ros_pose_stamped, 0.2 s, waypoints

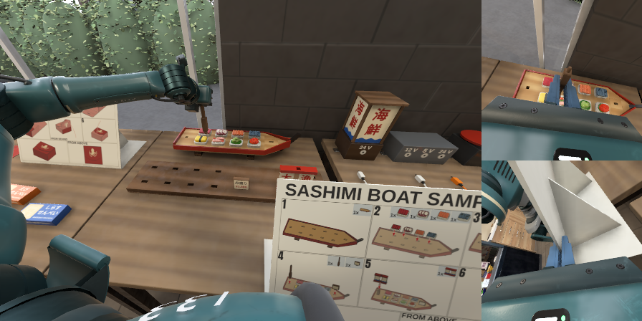R 337 -363 907, -46 77 -44, 83 21 -51, 3. L 631 360 979, 80 20 -56, 24 -97 0, 9. Base. Head 20 40. Camera 110 29 1218, 73 26 -64, 34 -94 0
right_pose: {position: {x: 0.3369, y: -0.3631, z: 0.9069}, orientation: {x: -0.618, y: -0.581, z: -0.111, w: 0.518}}
right_gripper: {position: 0.0028}
left_pose: {position: {x: 0.6313, y: 0.3600, z: 0.9789}, orientation: {x: -0.877, y: -0.106, z: -0.465, w: 0.058}}
left_gripper: {position: 0.0091}
base: {forward: 0.0000, left: 0.0000, turn_left: 0.000}
head: {pan: 0.346, tilt: 0.691}

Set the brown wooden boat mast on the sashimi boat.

right_pose: {position: {x: 0.3367, y: -0.3630, z: 0.9074}, orientation: {x: -0.616, y: -0.580, z: -0.111, w: 0.521}}
right_gripper: {position: 0.0004}
left_pose: {position: {x: 0.6337, y: 0.4019, z: 0.9796}, orientation: {x: -0.877, y: -0.106, z: -0.465, w: 0.058}}
left_gripper: {position: 0.0012}
base: {forward: -0.0001, left: 0.0000, turn_left: 0.000}
head: {pan: 0.345, tilt: 0.690}
